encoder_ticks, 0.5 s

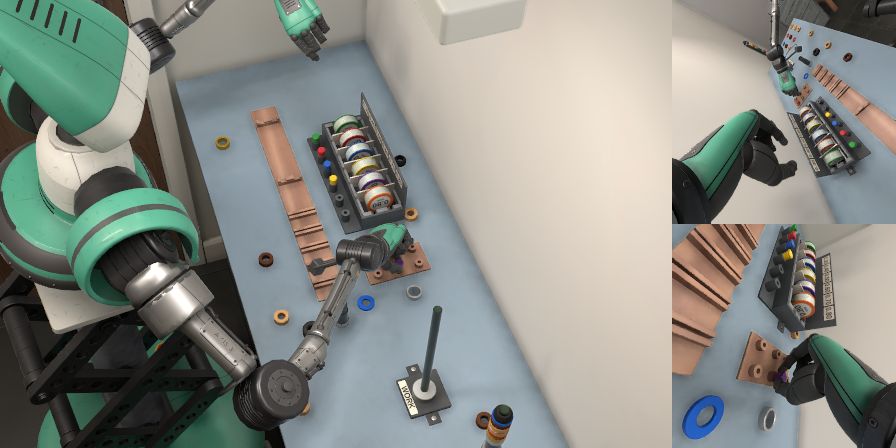R joints 36 56 -50 108 43 -41 -22, 533 -203 30, 42 -23 -88, 49 87 0, 1, tips 15 34 124, 17 58 125, 6 44 70, -9 40 62, -21 39 55. L joints 56 33 -15 96 80 -100 -70, 540 183 285, 40 -7 -91, 17 98 0, 16, tips 15 -25 124, 15 -68 126, 6 -44 74, -10 -40 66, -21 -39 60. Torso joints 243. Base. Camera -47 -1054 1540, 27 53 -80, 89 -46 0
2460,2689,1480,3276,2535,1581,1799,1,15,34,124,17,58,125,6,44,70,-9,40,62,-21,39,55,2686,2419,1879,3140,2959,905,1248,16,15,-25,124,15,-68,126,6,-44,74,-10,-40,66,-21,-39,60,243,0,0,2048

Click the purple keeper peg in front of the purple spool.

2472,2699,1488,3296,2549,1560,1803,0,18,50,119,19,43,119,6,44,64,-10,41,57,-21,40,52,2686,2419,1879,3140,2959,905,1248,16,15,-26,124,15,-68,126,6,-43,74,-10,-40,65,-21,-39,60,243,0,0,2048
